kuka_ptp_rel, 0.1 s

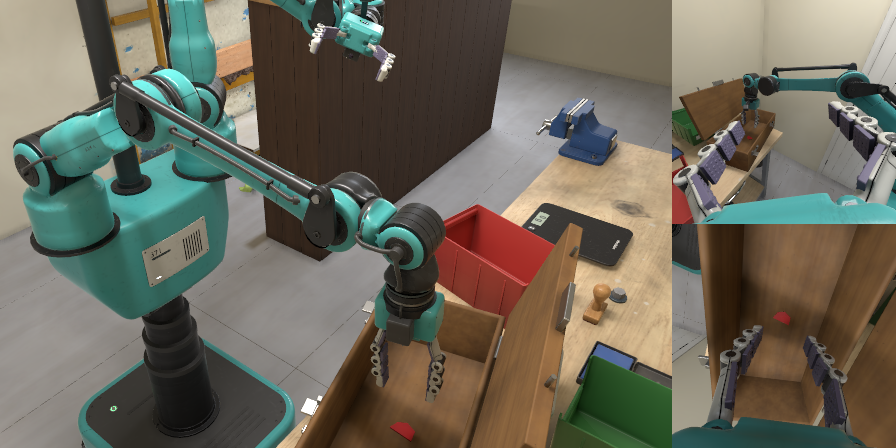R joints -5 61 102 0 87 83, 773 -109 1008, 5 1 -100, 98 22 5, 63. L joints 41 0 121 86 104 109, 433 199 1330, 45 -89 -7, -83 -44 34, 116. Torso joints 219. Camera 1040 -634 1677, -50 66 -56, 80 61 0

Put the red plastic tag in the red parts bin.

R: PTP_REL {A1 0.01, A2 0.97, A3 0.54, A4 0.01, A5 0.46, A6 -0.02}
L: PTP_REL {A1 0.04, A2 -0.05, A3 -0.01, A4 0.01, A5 0.04, A6 -0.01}
